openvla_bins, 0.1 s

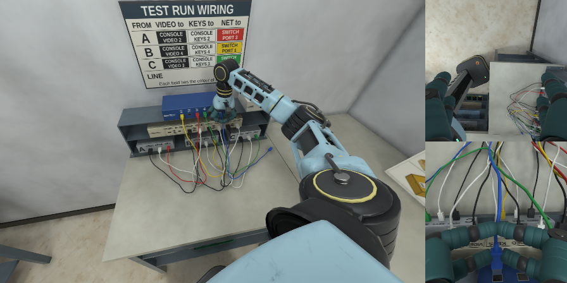R 41 -87 687, -3 70 71, -99 10 -14, 0, tips 19 -5 109, 19 6 109, -19 12 108, -19 -11 107. L -494 -20 120, 0 70 71, -22 -69 69, 112, tips 19 66 131, 19 -66 131, -19 -66 131, -19 66 131. Base. Head -38 45. Camera 646, 0 -71 -71

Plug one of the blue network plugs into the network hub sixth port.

128 126 130 127 128 128 0 128 128 128 128 128 128 128 128 128 128 128 128 128 128 128 128 128 128 255 128 128 128 128 128 128 128 128 128 128 128 128 128 128 128 128 128
